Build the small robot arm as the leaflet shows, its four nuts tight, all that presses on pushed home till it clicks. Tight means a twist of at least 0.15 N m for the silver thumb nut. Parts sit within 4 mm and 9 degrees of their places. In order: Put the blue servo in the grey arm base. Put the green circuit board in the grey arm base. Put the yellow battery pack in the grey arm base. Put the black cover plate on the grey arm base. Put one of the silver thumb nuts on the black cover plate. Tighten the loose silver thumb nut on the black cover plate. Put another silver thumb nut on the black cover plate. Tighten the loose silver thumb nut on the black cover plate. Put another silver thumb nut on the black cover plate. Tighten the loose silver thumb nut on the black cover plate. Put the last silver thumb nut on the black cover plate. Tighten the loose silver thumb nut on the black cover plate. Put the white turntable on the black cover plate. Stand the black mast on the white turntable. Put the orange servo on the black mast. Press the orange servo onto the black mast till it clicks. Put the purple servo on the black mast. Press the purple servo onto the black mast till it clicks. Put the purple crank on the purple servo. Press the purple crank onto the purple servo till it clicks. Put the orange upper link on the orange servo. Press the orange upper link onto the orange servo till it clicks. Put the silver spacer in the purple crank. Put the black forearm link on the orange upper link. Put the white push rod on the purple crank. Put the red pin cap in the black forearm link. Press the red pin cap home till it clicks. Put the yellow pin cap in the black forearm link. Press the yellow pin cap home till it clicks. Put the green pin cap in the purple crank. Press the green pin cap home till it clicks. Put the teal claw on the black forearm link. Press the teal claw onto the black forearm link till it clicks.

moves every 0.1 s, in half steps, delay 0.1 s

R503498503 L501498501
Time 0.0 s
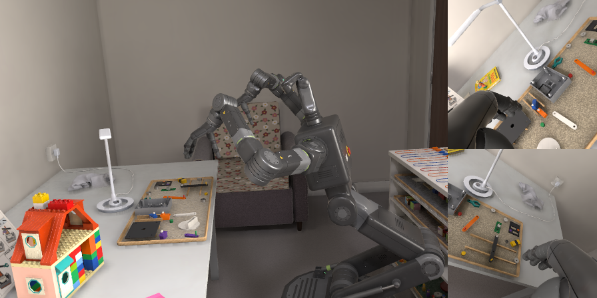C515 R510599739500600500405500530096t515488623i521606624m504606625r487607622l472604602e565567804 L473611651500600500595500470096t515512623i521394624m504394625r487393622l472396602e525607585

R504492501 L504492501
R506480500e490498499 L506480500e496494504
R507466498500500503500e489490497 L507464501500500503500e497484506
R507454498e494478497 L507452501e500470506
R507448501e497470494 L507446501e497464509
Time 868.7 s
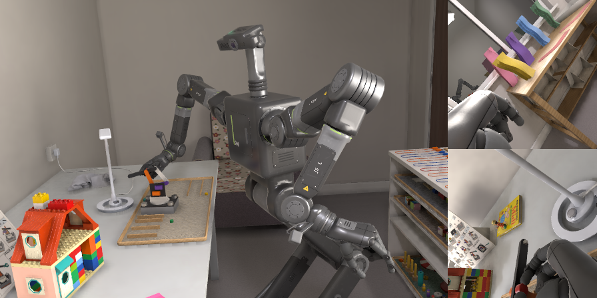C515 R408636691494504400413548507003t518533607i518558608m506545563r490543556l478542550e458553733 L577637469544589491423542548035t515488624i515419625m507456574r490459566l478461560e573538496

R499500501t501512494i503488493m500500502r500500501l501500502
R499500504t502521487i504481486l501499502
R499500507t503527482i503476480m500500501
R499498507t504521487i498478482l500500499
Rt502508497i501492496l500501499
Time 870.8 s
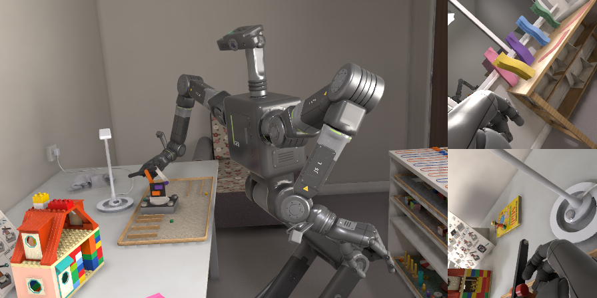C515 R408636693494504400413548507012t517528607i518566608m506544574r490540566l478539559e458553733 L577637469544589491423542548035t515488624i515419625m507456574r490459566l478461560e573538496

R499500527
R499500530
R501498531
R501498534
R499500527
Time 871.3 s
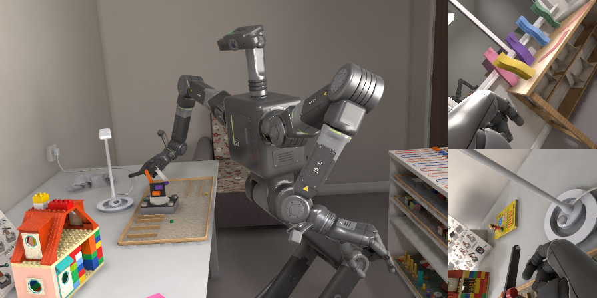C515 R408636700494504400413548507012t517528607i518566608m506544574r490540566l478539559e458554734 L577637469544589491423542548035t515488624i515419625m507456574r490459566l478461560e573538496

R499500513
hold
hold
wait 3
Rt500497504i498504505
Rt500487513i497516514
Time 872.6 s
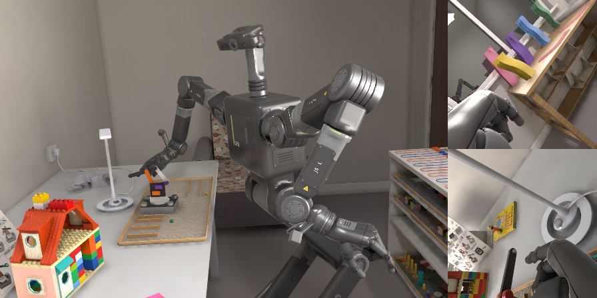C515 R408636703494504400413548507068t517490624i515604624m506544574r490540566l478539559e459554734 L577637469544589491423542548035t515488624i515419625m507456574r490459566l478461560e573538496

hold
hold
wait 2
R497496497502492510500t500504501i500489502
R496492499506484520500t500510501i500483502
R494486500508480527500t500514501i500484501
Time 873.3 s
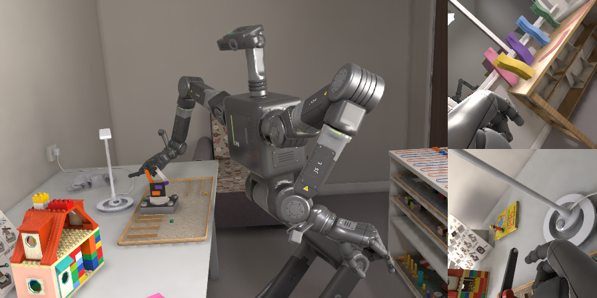C515 R408636703498505400411545504066t515490624i515599625m506544574r490540566l478539559e459555734 L577637469544589492423542548035t515488624i515419625m507456574r490459566l478461560e573538496

R494482500511478529500t499513500i500488500e497506500
R493480499512476531500t499512500i500488500
R494478500512476531500t500513500i500488500
R494474500513474529500t500512500i500495500
R494472500515474528500t501500500
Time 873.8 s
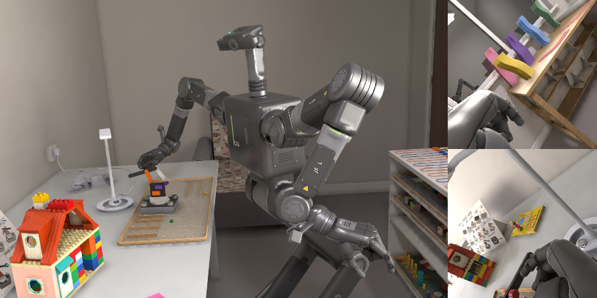C515 R408632703515517403403520488033t515512624i515577625m506544574r490540566l478539559e459556735 L577637469544589492423543548035t515488624i515419625m507456574r490459566l478461560e573538496

R493470499516474526500t501511499i502487498m500500499r500500499l501500499
R494470497515474525500t500500499i500498500m500500501r500499500l501500500
R497470494516474524500t499504500r500500501
R497472492518472522500i499505501m500500501r500500501
R497472489519472521500
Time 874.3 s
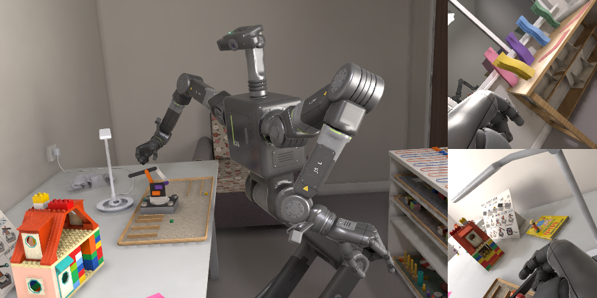C515 R408625703531536412406501467026t515517624i515574625m506544575r490540566l479539559e458552733 L577637469544589491423543548035t515488624i515419625m507456574r490459566l478461560e573538496

R497476486520472519500t500501500
R497478483520470519500e485468475
R498480482522470518500
R498484482519470518500
R498486479519470518500
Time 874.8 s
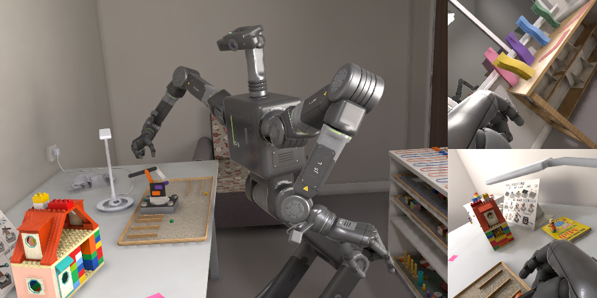C515 R408621700544557431418494443025t515519624i515575626m506544575r490540566l479539559e455544728 L577637469544589491423543548035t515488624i515419625m507456574r490459566l478461560e573538496

R500490480517468519500
R500492480517470519500
R500494480516470521500
R498494482516470524500
R500496486515472525500
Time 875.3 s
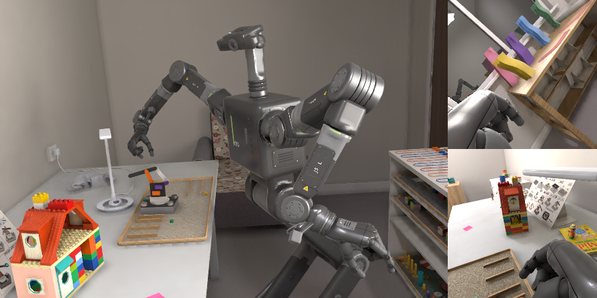C515 R408619696548574453438492422025t515519624i515575626m506544575r490540566l479539559e453538723 L577637469544589491423543548035t515488624i515419625m507456574r490459566l478461560e573538496

R500498486513472527500
R501500487513474527500
R500500489512474528500
R500500492513474529500
R500500492513476529500
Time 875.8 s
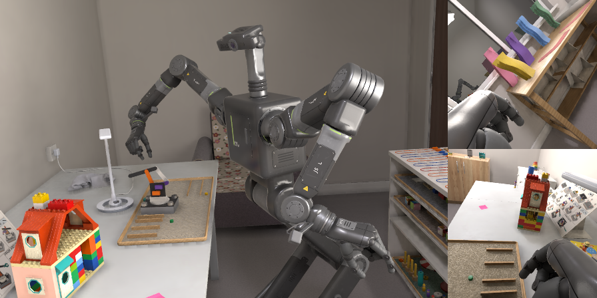C515 R408620694539588472458490410025t515519624i515575626m506544575r490540566l479539559e454533720 L577637469544589491423543548035t515488624i515419625m507456574r490459566l478461560e573538496

R501502493513478529500
R501504493512478531500
R501506496512478531500
R501508496512478531500
R503510497511480529500e518484501
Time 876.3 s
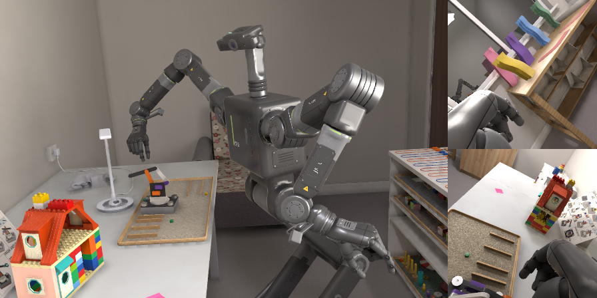C515 R408621693515598491482493402025t515519624i515575626m506544575r490540566l479539559e459527719 L577637469544589492423542548035t515488624i515419625m507456574r490459566l478461560e573538496

R501512499509482525500
R500520497506488517500
R499528499
R499522499
hold
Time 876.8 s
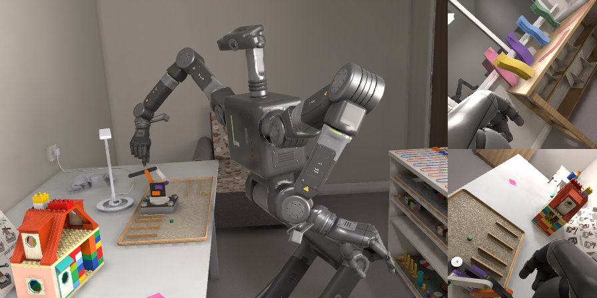C515 R408626693500600497494497400025t515519624i515575626m506544575r490540566l479539559e461526720 L577638469544589492423542548035t515488624i515419625m507456574r490459566l478461560e573538496

hold
hold
R499508499501500501500
R500516500
R500520500499500501500
R499520501
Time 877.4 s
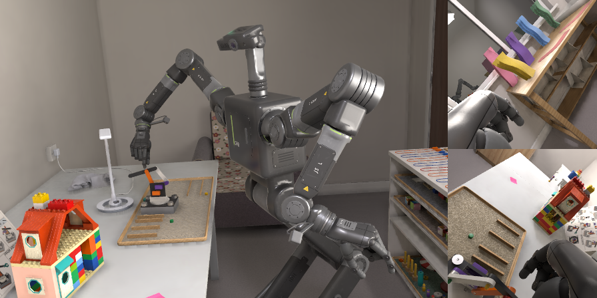C515 R408628693499600498494498400025t515519624i515575626m506544575r490540566l479539559e461528721 L577638469544589492423542548035t515488624i515419625m507456574r490459566l478461560e573538496

R497518500
R499516499
R499514499
R499514499
R497510500
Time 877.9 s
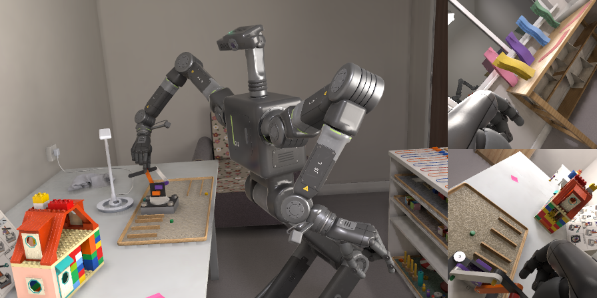C515 R408633693499600497494497400025t515519624i515575626m506544575r490540566l479539559e459531723 L577637469544589492423542548035t515488624i515419625m507456574r490459566l478461560e573538496

hold
hold
hold
Rt500505500i500495500
hold
Ri500494500
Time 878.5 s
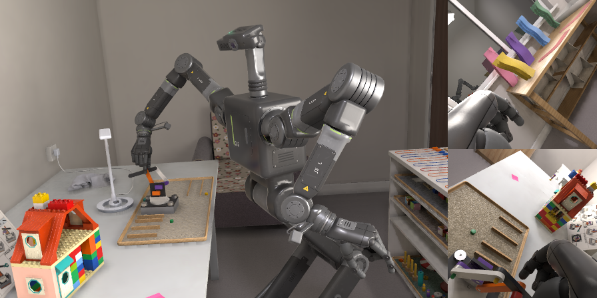C515 R408634693499600497494497400024t515520624i515574626m506544575r490540566l479539559e459532723 L577637469544589492423542548035t515488624i515419625m507456574r490459566l478461560e573538496

Rt500504500i500494500
Rt500504500i500494500
Rt500504500i500494500
Rt500504500i500494500
Rt500504500i500494500
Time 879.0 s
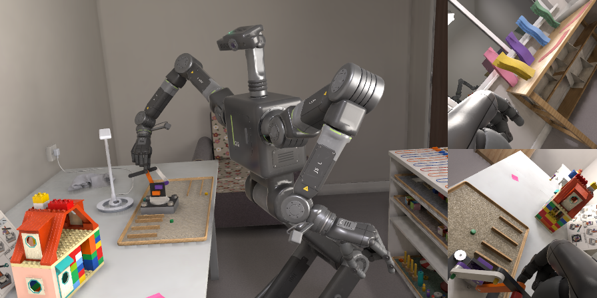C515 R408634693499600497494497400012t515527624i515564626m506544575r490540566l479539559e459532723 L577637469544589492423542548035t515488624i515419625m507456574r490459566l478461560e573538496

Rt501505499i501493498m500500499r500500499
Rt502521493i504479491m500500497r500500497l500500498
Rt505538483i508464480
Rt506548473i510456470m500500497r500500497l500500497
Rm500500497r500500497
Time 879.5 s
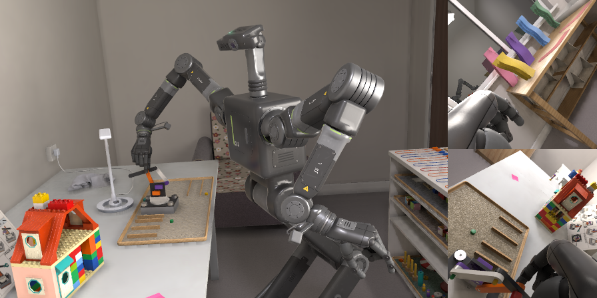C515 R408635693499600497494497400007t516530624i516560625m506544572r490540564l479539558e459532723 L577637469544589492423542548035t515488624i515419625m507456574r490459566l478461560e573538496

Rt507547473i511455469m500500497r500500497l501500498
Rt506544474i511453468m500500497r500500497l501501498
Rt506542475i511451467m500500497r500500497l501501498
Rt506540476i512449466m500500497l500500498
Rt506540477m500500497r500501497l500500498
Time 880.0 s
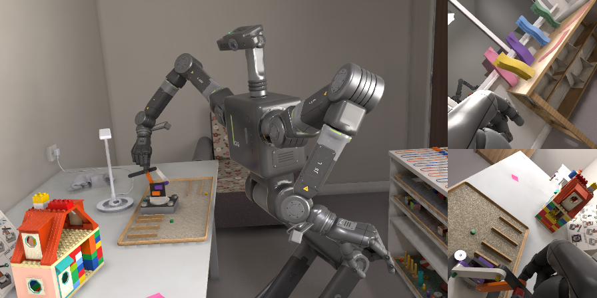C515 R408634693499600497494497400005t515535622i515565625m507544567r490540559l479540554e459532723 L577637469544589492423542548035t515488624i515419625m507456574r490459566l478461560e573538496

Rt506539477m500500497l500500498
Rm500500497l500501498
Rm500501498r499501499
Rr499501499l500501499
Rr500502499
